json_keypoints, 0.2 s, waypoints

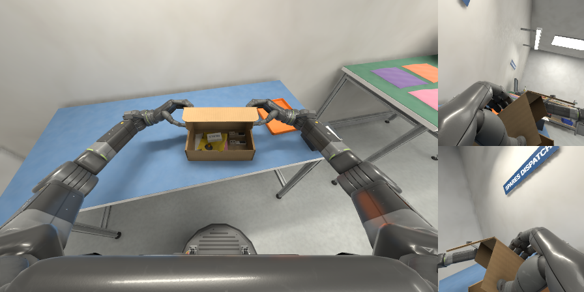R 534 -134 986, -33 91 -26, 71 42 56, 51, tips 15 15 124, 21 81 125, 4 80 125, -12 78 122, -27 78 109. L 532 126 986, -32 -91 -26, -72 41 -57, 57, tips 15 -10 124, 21 -82 125, 4 -82 126, -12 -83 121, -28 -85 110. Base. Head 0 52. Camera 83 0 1391, 60 0 -80, 0 -100 0
{"right": {"points": [573.1, -243.0, 1017.2, 508.7, -148.6, 966.3, 559.3, -119.2, 1006.2], "thumb": [15.1, 14.9, 124.3], "index": [21.1, 81.0, 125.4], "middle": [3.8, 80.5, 125.1], "ring": [-12.4, 78.5, 121.8], "little": [-27.2, 77.7, 109.4]}, "left": {"points": [570.3, 235.7, 1016.7, 504.8, 141.9, 963.8, 560.0, 110.4, 1007.3], "thumb": [14.9, -10.5, 123.9], "index": [20.9, -82.5, 125.3], "middle": [4.0, -82.4, 125.5], "ring": [-12.3, -83.0, 121.2], "little": [-27.6, -84.9, 109.5]}, "base": [0.0, 0.0, 0.000], "head": [-0.001, 0.901]}

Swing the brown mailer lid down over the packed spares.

{"right": {"points": [568.0, -242.3, 1013.4, 506.0, -147.9, 960.8, 552.3, -119.3, 1000.9], "thumb": [14.7, 15.3, 124.3], "index": [21.0, 78.5, 125.3], "middle": [3.7, 79.0, 125.0], "ring": [-12.5, 77.2, 121.8], "little": [-27.2, 77.4, 109.4]}, "left": {"points": [566.0, 235.0, 1014.1, 502.6, 141.4, 958.9, 554.3, 110.2, 1003.8], "thumb": [15.0, -12.0, 123.8], "index": [21.4, -82.4, 125.3], "middle": [4.2, -82.8, 125.4], "ring": [-12.3, -83.2, 121.3]}, "base": [-0.1, 0.2, 0.000]}
